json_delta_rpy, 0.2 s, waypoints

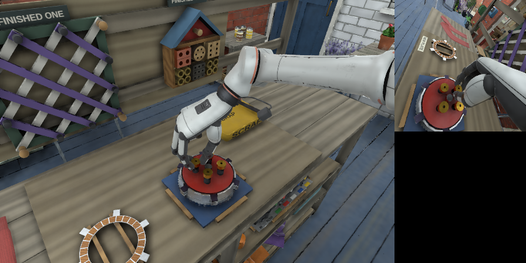R 600 77 126, 0 0 -100, 43 90 0, 14, tips 22 50 176, 34 87 178, 8 83 177, -15 61 79, -31 59 72. Base. Camera 238 390 614, 59 -51 -63, -63 -77 3

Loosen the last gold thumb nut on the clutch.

{"arm": {"position": {"x": 0.6, "y": 0.3, "z": 2.0}, "rotation": {"roll": 0.3, "pitch": 0.6, "yaw": 10.1}, "grip": 0.00, "thumb": {"thumb_x": -2.0, "thumb_y": 24.0, "thumb_z": -9.0}, "index": {"index_x": -3.2, "index_y": -16.0, "index_z": -4.8}, "middle": {"middle_x": 0.2, "middle_y": -8.0, "middle_z": -3.8}, "ring": {"ring_x": -0.4, "ring_y": 0.5, "ring_z": -0.4}, "little": {"little_x": 0.9, "little_y": -0.4, "little_z": 0.4}}, "base": {"forward": 0.0, "left": -0.1, "turn_left": 0.0}}
